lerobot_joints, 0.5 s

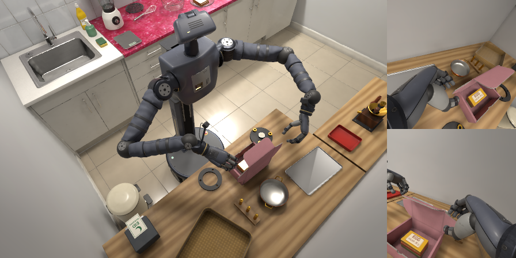R joints 34 64 -35 128 46 -42 61, 529 -173 242, 31 54 -78, 91 6 40, 31, tips 15 24 125, 21 70 125, 4 69 125, -13 70 122, -27 72 109. L joints 83 46 -86 78 120 -51 20, 614 138 212, -35 -64 -68, -93 30 19, 30, tips 15 -24 124, 21 -69 125, 4 -69 125, -13 -70 122, -28 -72 110. Torso joints 752. Base. Camera 827 -590 1220, -46 33 -82, 64 77 -5
{"right_j1.pos": 34.5, "right_j2.pos": 64.2, "right_j3.pos": -35.2, "right_j4.pos": 127.6, "right_j5.pos": 45.9, "right_j6.pos": -41.9, "right_j7.pos": 60.8, "right_grip.pos": 32, "right_thumb_x.pos": 15.2, "right_thumb_y.pos": 23.7, "right_thumb_z.pos": 124.7, "right_index_x.pos": 21.4, "right_index_y.pos": 69.7, "right_index_z.pos": 125.2, "right_middle_x.pos": 4.0, "right_middle_y.pos": 69.2, "right_middle_z.pos": 125.1, "right_ring_x.pos": -12.5, "right_ring_y.pos": 70.0, "right_ring_z.pos": 122.0, "right_little_x.pos": -27.3, "right_little_y.pos": 71.7, "right_little_z.pos": 109.3, "left_j1.pos": 83.2, "left_j2.pos": 46.4, "left_j3.pos": -85.9, "left_j4.pos": 78.0, "left_j5.pos": 120.5, "left_j6.pos": -51.2, "left_j7.pos": 20.5, "left_grip.pos": 31, "left_thumb_x.pos": 15.2, "left_thumb_y.pos": -24.4, "left_thumb_z.pos": 123.9, "left_index_x.pos": 21.1, "left_index_y.pos": -69.3, "left_index_z.pos": 125.4, "left_middle_x.pos": 3.9, "left_middle_y.pos": -69.2, "left_middle_z.pos": 125.2, "left_ring_x.pos": -12.7, "left_ring_y.pos": -69.8, "left_ring_z.pos": 121.6, "left_little_x.pos": -28.1, "left_little_y.pos": -72.3, "left_little_z.pos": 109.5, "t1.pos": 752.2, "forward.pos": 0.0, "left.pos": 0.0, "turn_left.pos": 0.0}

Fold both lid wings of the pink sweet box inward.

{"right_j1.pos": 49.0, "right_j2.pos": 58.7, "right_j3.pos": -41.3, "right_j4.pos": 103.5, "right_j5.pos": 86.9, "right_j6.pos": -52.8, "right_j7.pos": 33.7, "right_grip.pos": 32, "right_thumb_x.pos": 15.3, "right_thumb_y.pos": 23.8, "right_thumb_z.pos": 124.7, "right_index_x.pos": 21.3, "right_index_y.pos": 69.6, "right_index_z.pos": 125.1, "right_middle_x.pos": 4.0, "right_middle_y.pos": 69.2, "right_middle_z.pos": 125.7, "right_ring_x.pos": -12.6, "right_ring_y.pos": 70.0, "right_ring_z.pos": 122.0, "right_little_x.pos": -27.7, "right_little_y.pos": 72.0, "right_little_z.pos": 109.1, "left_j1.pos": 83.2, "left_j2.pos": 46.4, "left_j3.pos": -85.9, "left_j4.pos": 77.9, "left_j5.pos": 120.5, "left_j6.pos": -51.2, "left_j7.pos": 20.4, "left_grip.pos": 31, "left_thumb_x.pos": 15.3, "left_thumb_y.pos": -24.3, "left_thumb_z.pos": 123.9, "left_index_x.pos": 21.1, "left_index_y.pos": -69.3, "left_index_z.pos": 125.9, "left_middle_x.pos": 3.9, "left_middle_y.pos": -68.8, "left_middle_z.pos": 125.0, "left_ring_x.pos": -12.8, "left_ring_y.pos": -69.7, "left_ring_z.pos": 121.7, "left_little_x.pos": -28.0, "left_little_y.pos": -71.9, "left_little_z.pos": 109.6, "t1.pos": 752.1, "forward.pos": 0.1, "left.pos": 0.0, "turn_left.pos": 0.0}
